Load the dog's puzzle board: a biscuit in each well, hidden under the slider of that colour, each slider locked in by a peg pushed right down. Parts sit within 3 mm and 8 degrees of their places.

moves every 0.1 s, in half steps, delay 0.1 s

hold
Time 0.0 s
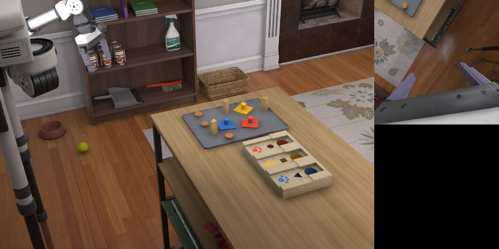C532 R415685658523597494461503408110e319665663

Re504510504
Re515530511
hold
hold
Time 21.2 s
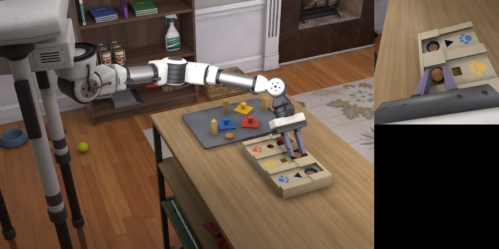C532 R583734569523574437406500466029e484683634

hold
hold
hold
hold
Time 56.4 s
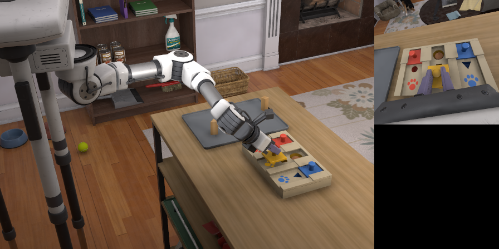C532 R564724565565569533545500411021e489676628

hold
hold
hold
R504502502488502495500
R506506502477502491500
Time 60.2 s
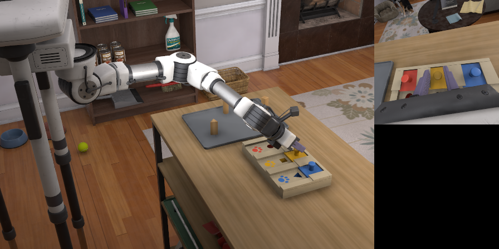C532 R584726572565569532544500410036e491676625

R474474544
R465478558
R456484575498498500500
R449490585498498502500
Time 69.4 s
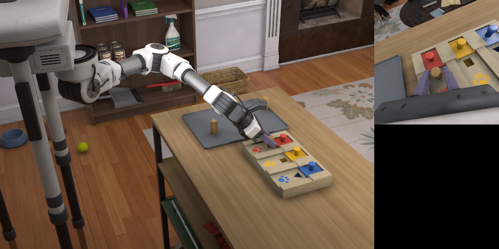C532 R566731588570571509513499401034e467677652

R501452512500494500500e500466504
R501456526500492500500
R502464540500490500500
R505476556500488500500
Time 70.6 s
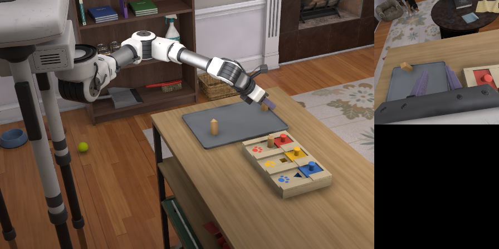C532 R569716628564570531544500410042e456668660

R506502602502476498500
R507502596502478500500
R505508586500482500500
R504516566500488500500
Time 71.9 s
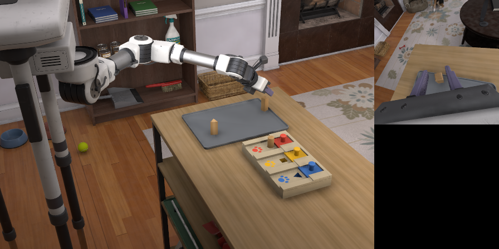C532 R571723662555568548566500425042e453673661

R498526498500496500500
R498534498500496500500
R500534500
R500530500
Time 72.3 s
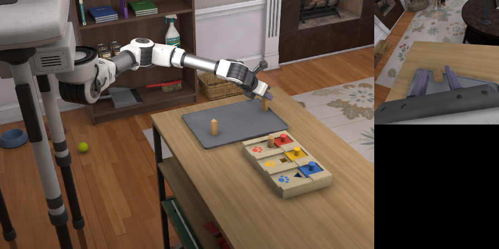C532 R571728662554568549568500426042e454676660

R500524500500500500473
R500514500
hold
hold
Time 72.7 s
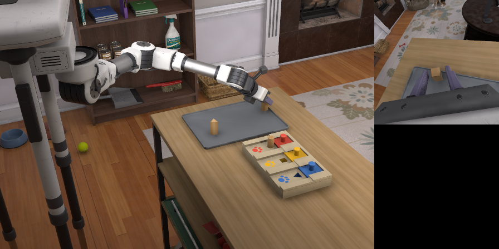C532 R571733662554568549568500426042e454679660

R500500500
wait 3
R500500500500500500493
R500500500500500500504
hold
hold
R500480500
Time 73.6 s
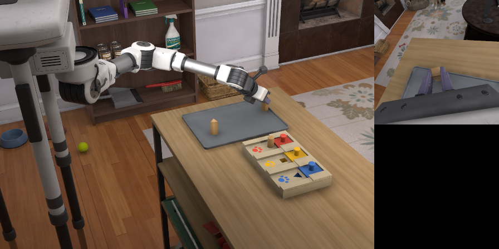C532 R571733662554568549568500426019e454679660

R500460498
R500450492500502500500
R499452484500504500500
R501454474500506500500
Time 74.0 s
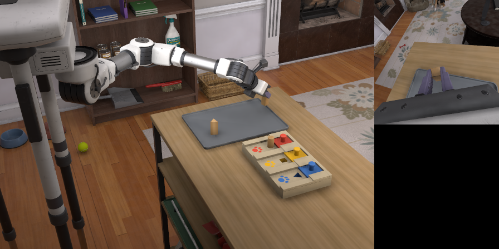C532 R571724660554568549567500426019e454675661

R502460464500506500500
R501464452500506500500
R501470442500506500500e516476493
R502476430500508500500
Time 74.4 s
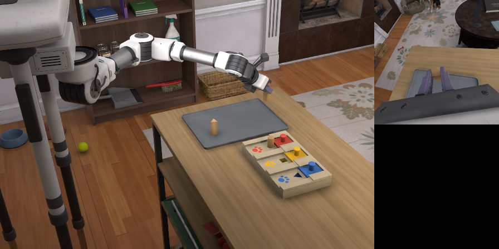C532 R571716651557568546563500423019e454671660

R501480420500510502500
R501486408500510502500
R502492402500512500500
R502496398500514500500
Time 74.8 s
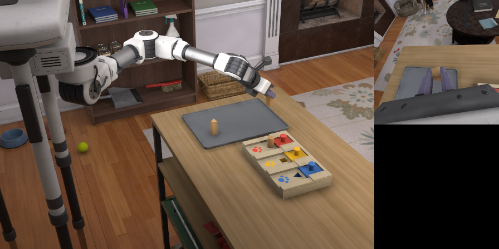C532 R571712630560568541556500417019e461667657

R502498394500514500500
R502500392500514500500
R502502392500512500500e544498467
R502502392500512500500e546498463
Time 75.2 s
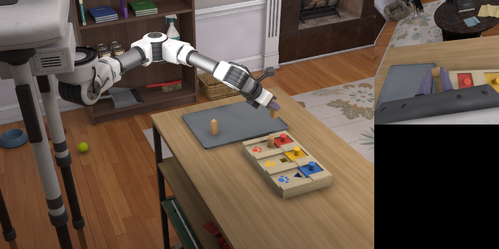C532 R572712609564568536549500413019e468668652

R502502394500514500500e546500459
R502506394498514500500e546504457
R502510396498512500500e547504451
R501516404500510500500
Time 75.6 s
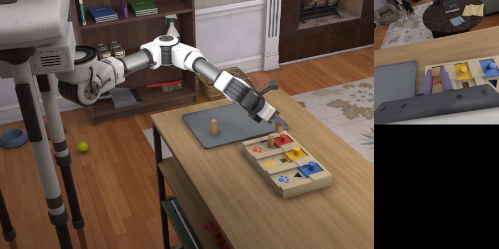C532 R572713586567569529540500408019e478667643

R501520418500508500500
R501528438500506500500
R502532456500506500500
R501532474
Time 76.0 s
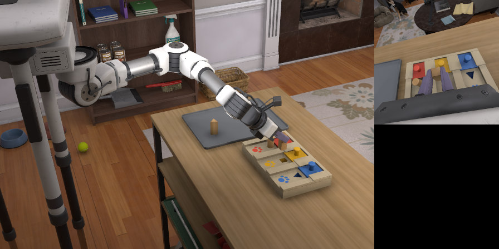C532 R572718569568569525535500406019e486670634

R499530490
R500518498
R500506500
hold
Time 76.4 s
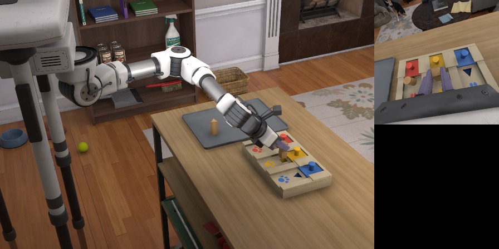C532 R572723567568569525534500406019e487673631

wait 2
R504508500500502500500
R508516502
R506516502
R502512500
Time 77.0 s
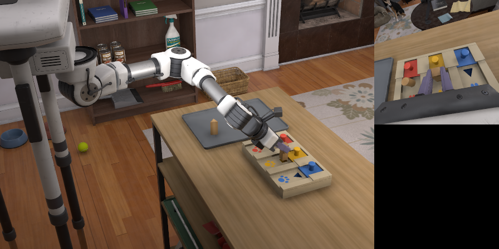C532 R573725567569569524533500406019e487674631

R498512498
R498512500
R500510500
R500508500
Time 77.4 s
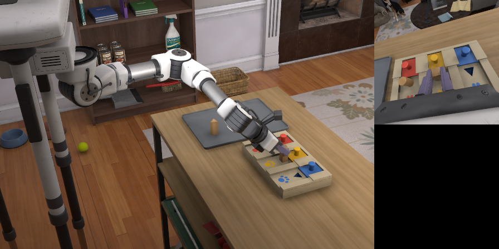C532 R573728567569569524533500406019e487676631

hold
hold
hold
R500506500
R500514500
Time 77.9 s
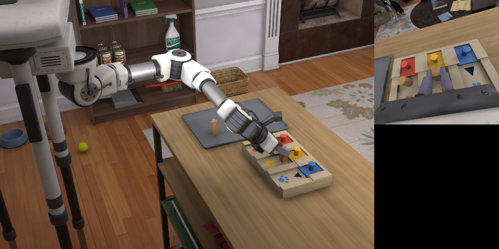C532 R573728567569569524533500406019e487676631

R500516500
R500514500500500500513
R500510500
R500506500
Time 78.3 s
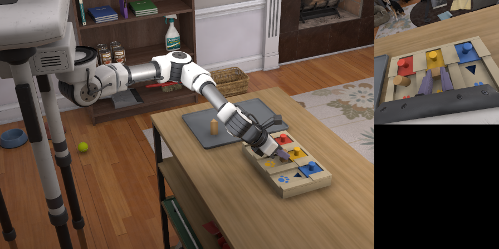C532 R573731567569569524533500406019e487678631

hold
hold
hold
R500500500
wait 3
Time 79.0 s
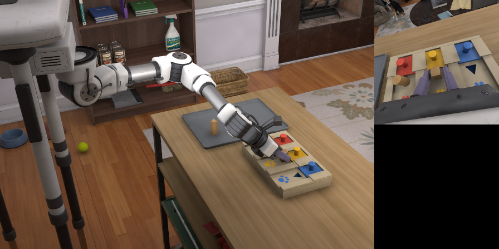C532 R573732567569569524533500406032e487678631

R500480500
R498460502500500500513
R496450504498502500500
R492450508498504500500
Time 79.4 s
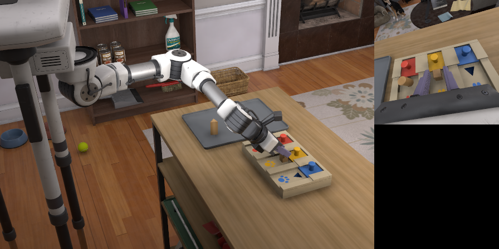C532 R573727567569569524533500405032e487676631

R483458519500504502500e483470525
R472466530500504502500e474470536
R460474540500506502500
R451484549500508502500
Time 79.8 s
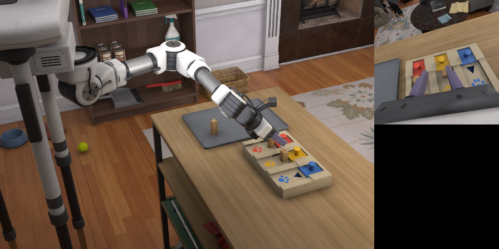C532 R566717574569570520529500404045e481669640

R443490559498508502500
R434496568498510504500
R430500572498512506500
R428502574500512506500
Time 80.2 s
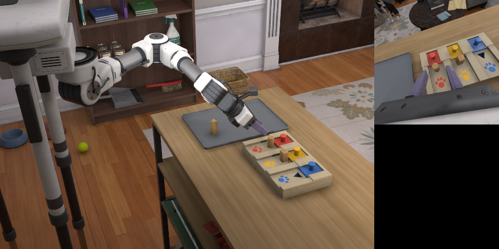C532 R555716586569571515522500402045e468668652

R426502574500512504500
R426500574498512504500e381484551
R428500574498512504500
R428502572500512504500
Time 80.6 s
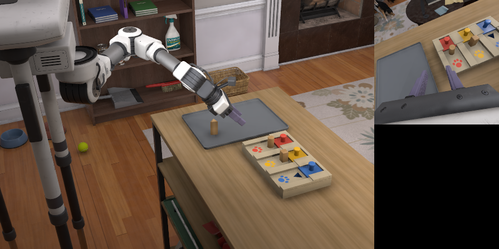C532 R539716603568573509513500401045e444666665

R430508570500510506500
R437510564500510504500
R449516551500508502500
R460522540498504502500
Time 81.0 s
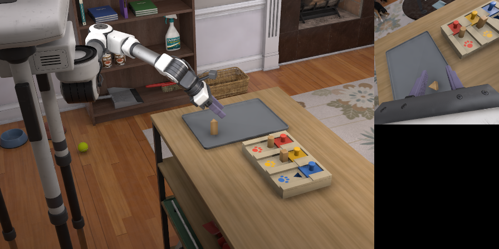C532 R524717617567574503505500400045e417664670

R477526525500502502500
R491528511500502502500
R498518502
hold
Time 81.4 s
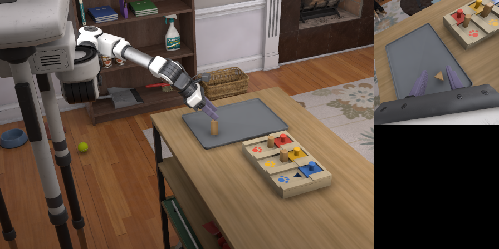C532 R520723622566575502503500400045e406666670

hold
R500500500
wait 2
R498514502
R498528502e502514500
R500534502
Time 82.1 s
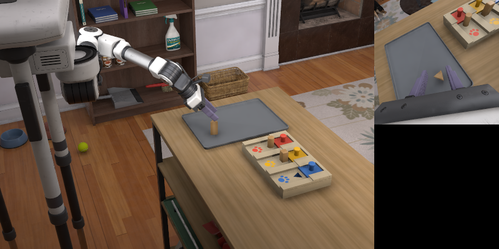C532 R520724622566575502503500400045e406667670

R500532502
R500528502
R500524500500500500472
R500514500
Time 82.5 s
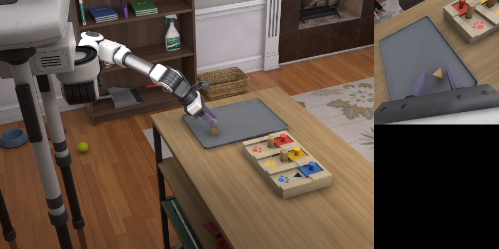C532 R520731622566575502503500400045e406672670

hold
hold
hold
hold
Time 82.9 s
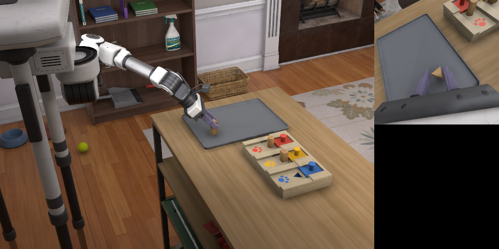C532 R520733622566575502503500400025e406673670

hold
hold
R500500500500500500493
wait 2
R500482498
R502460496500500500504
R508448492500502500500
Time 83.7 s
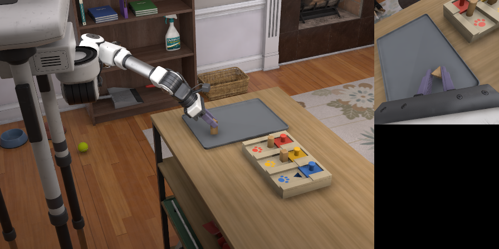C532 R520732622566575502503500400022e406672670

R513446485e520456501
R521450475500502500500e536458500
R528456466500504500500
R538464456500504500500
